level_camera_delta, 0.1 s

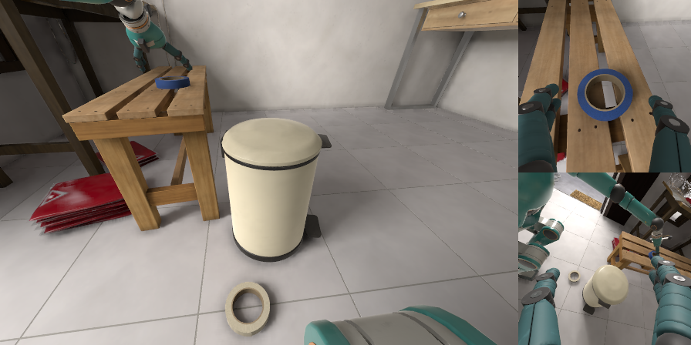R 207 -178 299, -83 55 -3, -31 -41 86, 126, tips 0 -75 146, 12 74 147, -12 74 147. L -299 63 699, -5 67 74, 100 4 2, 126, tips 0 74 146, 12 -72 146, -12 -72 147. Camera 560, 0 56 83, 100 0 0

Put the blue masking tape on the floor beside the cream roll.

R500500500 L500514509501499500500t500500500i500500500m500500500
